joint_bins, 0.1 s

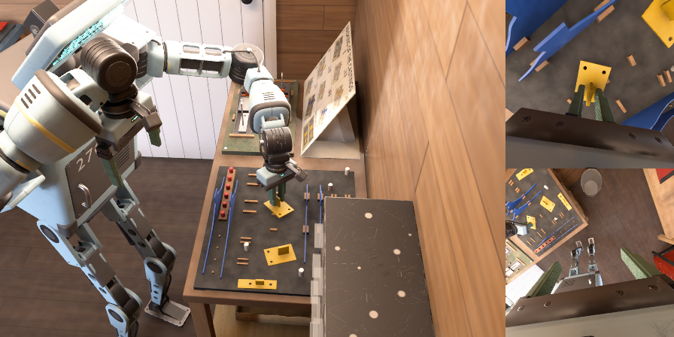R joints 139 33 -83 89 -57 115 -115, 396 -171 491, 0 0 -100, 0 -100 0, 110. L joints 86 42 -88 92 -101 75 25, 500 210 41, 4 -10 -99, -45 -89 7, 20. Torso joints 495. Base. Camera 932 -653 1124, -36 61 -70, 88 47 -5

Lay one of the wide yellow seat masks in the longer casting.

128 128 128 128 128 128 128 255 128 128 128 128 128 128 128 0 128 128 128 128
